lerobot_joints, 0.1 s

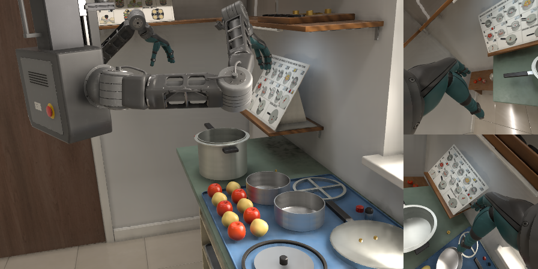R joints 82 50 -51 100 -117 95 -141, 593 -269 457, 0 0 -100, 100 0 0, 96, tips 15 -12 123, 21 106 124, 4 106 125, -13 107 122. L joints 72 46 -39 103 57 -102 37, 579 264 450, 0 0 -100, -100 0 0, 96, tips 15 12 123, 21 -106 124, 4 -106 125, -13 -107 122. Torso joints 452. Base. Camera -529 -1240 687, 63 71 -31, 74 -67 -6
{"right_j1.pos": 81.6, "right_j2.pos": 50.0, "right_j3.pos": -51.1, "right_j4.pos": 99.6, "right_j5.pos": -116.7, "right_j6.pos": 95.3, "right_j7.pos": -141.5, "right_grip.pos": 100, "right_thumb_x.pos": 14.9, "right_thumb_y.pos": -12.0, "right_thumb_z.pos": 123.1, "right_index_x.pos": 21.1, "right_index_y.pos": 105.7, "right_index_z.pos": 124.2, "right_middle_x.pos": 3.9, "right_middle_y.pos": 106.3, "right_middle_z.pos": 125.3, "right_ring_x.pos": -12.5, "right_ring_y.pos": 106.7, "right_ring_z.pos": 121.6, "left_j1.pos": 72.3, "left_j2.pos": 46.2, "left_j3.pos": -39.2, "left_j4.pos": 103.4, "left_j5.pos": 57.1, "left_j6.pos": -101.8, "left_j7.pos": 37.3, "left_grip.pos": 100, "left_thumb_x.pos": 15.0, "left_thumb_y.pos": 12.0, "left_thumb_z.pos": 123.1, "left_index_x.pos": 21.1, "left_index_y.pos": -105.6, "left_index_z.pos": 124.2, "left_middle_x.pos": 4.0, "left_middle_y.pos": -106.2, "left_middle_z.pos": 125.3, "left_ring_x.pos": -12.6, "left_ring_y.pos": -106.9, "left_ring_z.pos": 121.5, "t1.pos": 451.5, "forward.pos": 0.0, "left.pos": 0.0, "turn_left.pos": 0.0}

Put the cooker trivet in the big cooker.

{"right_j1.pos": 81.4, "right_j2.pos": 50.2, "right_j3.pos": -51.1, "right_j4.pos": 99.7, "right_j5.pos": -116.8, "right_j6.pos": 95.0, "right_j7.pos": -141.5, "right_grip.pos": 100, "right_thumb_x.pos": 14.9, "right_thumb_y.pos": -11.0, "right_thumb_z.pos": 123.1, "right_index_x.pos": 21.1, "right_index_y.pos": 104.6, "right_index_z.pos": 124.2, "right_middle_x.pos": 3.9, "right_middle_y.pos": 105.3, "right_middle_z.pos": 125.3, "right_ring_x.pos": -12.6, "right_ring_y.pos": 105.7, "right_ring_z.pos": 121.6, "left_j1.pos": 72.3, "left_j2.pos": 46.2, "left_j3.pos": -39.2, "left_j4.pos": 103.4, "left_j5.pos": 57.1, "left_j6.pos": -101.8, "left_j7.pos": 37.3, "left_grip.pos": 100, "left_thumb_x.pos": 15.0, "left_thumb_y.pos": 12.0, "left_thumb_z.pos": 123.1, "left_index_x.pos": 21.1, "left_index_y.pos": -105.6, "left_index_z.pos": 124.2, "left_middle_x.pos": 4.0, "left_middle_y.pos": -106.2, "left_middle_z.pos": 125.3, "left_ring_x.pos": -12.6, "left_ring_y.pos": -106.9, "left_ring_z.pos": 121.5, "t1.pos": 451.5, "forward.pos": 0.0, "left.pos": 0.0, "turn_left.pos": 0.0}
